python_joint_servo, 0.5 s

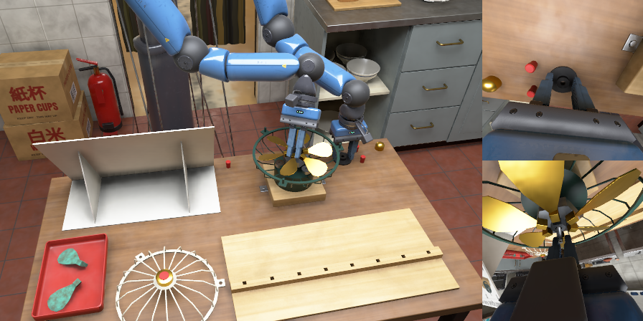R joints -40 27 69 -36 -98 -88, 555 10 150, 33 -47 -81, 83 56 2, 11. L joints 2 20 65 0 -85 150, 548 233 18, -1 0 -100, -47 -88 1, 38. Torso joints 835. Base. Camera 1167 -622 901, -60 45 -67, 61 80 -1
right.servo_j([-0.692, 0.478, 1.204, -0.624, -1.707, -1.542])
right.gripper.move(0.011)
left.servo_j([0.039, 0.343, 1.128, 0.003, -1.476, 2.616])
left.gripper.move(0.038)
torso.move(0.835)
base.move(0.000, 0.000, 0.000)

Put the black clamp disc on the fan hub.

right.servo_j([-0.693, 0.476, 1.206, -0.624, -1.707, -1.542])
right.gripper.move(0.000)
left.servo_j([0.040, 0.341, 1.129, 0.003, -1.475, 2.616])
left.gripper.move(0.002)
